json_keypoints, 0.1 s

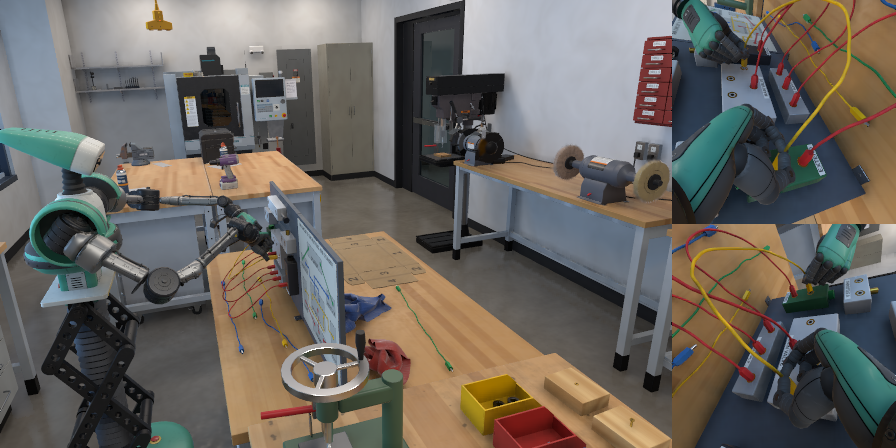R 606 -10 178, 54 -5 -84, 9 100 0, 0, tips 18 39 106, 20 50 107, 6 44 64, -10 43 56, -22 42 51. L 607 251 163, 64 5 -77, -7 100 1, 0, tips 18 -39 106, 20 -51 107, 7 -45 63, -10 -43 56, -22 -42 51. Base. Camera 374 -1691 854, 27 91 -31, 96 -29 -4
{"right": {"points": [541.4, -4.9, 279.6, 604.9, -20.3, 178.5, 606.6, -0.4, 178.5], "thumb": [17.9, 39.4, 105.5], "index": [19.7, 50.5, 107.0], "middle": [6.5, 44.5, 63.8], "ring": [-10.1, 42.8, 56.2], "little": [-22.2, 41.7, 51.3]}, "left": {"points": [530.3, 244.5, 255.1, 606.0, 261.1, 162.9, 607.4, 241.1, 162.6], "thumb": [17.9, -38.8, 105.6], "index": [19.5, -51.0, 107.4], "middle": [6.7, -44.6, 63.1], "ring": [-10.2, -43.0, 56.5], "little": [-21.9, -41.5, 51.4]}, "base": [0.0, 0.0, 0.000]}

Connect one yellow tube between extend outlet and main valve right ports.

{"right": {"points": [551.5, -6.2, 276.9, 614.9, -21.8, 175.7, 616.6, -1.9, 175.7], "thumb": [19.7, 53.2, 97.6], "index": [22.0, 39.4, 99.3], "middle": [6.5, 45.5, 62.8], "ring": [-10.2, 42.9, 56.4], "little": [-21.9, 41.8, 51.3]}, "left": {"points": [541.2, 245.3, 252.6, 616.8, 262.1, 160.3, 618.2, 241.8, 160.1], "thumb": [19.2, -51.3, 98.3], "index": [21.7, -39.1, 99.0], "middle": [6.7, -44.6, 63.5], "ring": [-10.3, -43.1, 56.1], "little": [-21.2, -41.6, 52.1]}, "base": [-0.1, 0.0, 0.000]}
